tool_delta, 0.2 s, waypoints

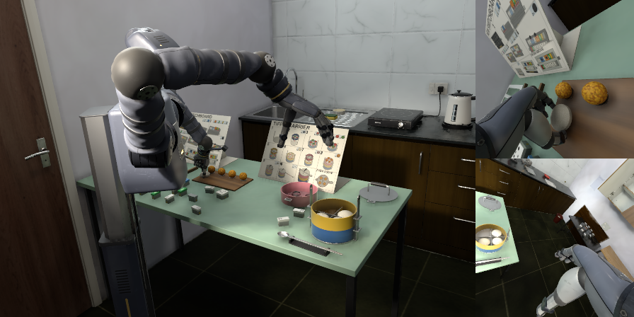R 149 300 947, 0 100 0, 100 0 7, 96, tips 15 -12 123, 21 106 124, 4 106 125, -13 107 122, -28 104 102. L -229 738 1889, -17 98 -3, 16 0 -99, 31, tips 15 -13 124, 15 -76 125, 6 -43 69, -10 -41 62, -21 -39 56. Base. Camera 764, -2 33 94, 100 7 0

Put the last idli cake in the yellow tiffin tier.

R500500500 L497502473500500500485t500496500i500504500m500500501r500500500l500500500 B500500500
